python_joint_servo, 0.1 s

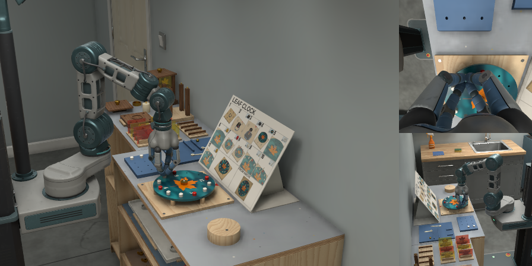R joints -37 77 -6 129 0 57 4, 396 -72 63, 0 0 -100, 72 -69 0, 4, tips 0 -11 158, 12 0 158, 0 12 157, -11 0 159. Torso joints 583. Base. Camera -140 -1639 871, 37 85 -38, 92 -39 0
arm.servo_j([-0.644, 1.348, -0.110, 2.257, 0.000, 0.996, 0.064])
arm.gripper.move(0.004)
arm.move_thumb(0.000, -0.011, 0.158)
arm.move_index(0.012, 0.000, 0.158)
arm.move_middle(0.000, 0.012, 0.157)
arm.move_ring(-0.011, 0.000, 0.159)
torso.move(0.583)
base.move(0.000, 0.000, 0.000)

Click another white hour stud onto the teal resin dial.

arm.servo_j([-0.645, 1.347, -0.111, 2.256, 0.000, 0.998, 0.066])
arm.gripper.move(0.000)
arm.move_thumb(0.000, -0.010, 0.158)
arm.move_index(0.010, 0.000, 0.158)
arm.move_middle(0.000, 0.011, 0.157)
arm.move_ring(-0.010, 0.000, 0.158)
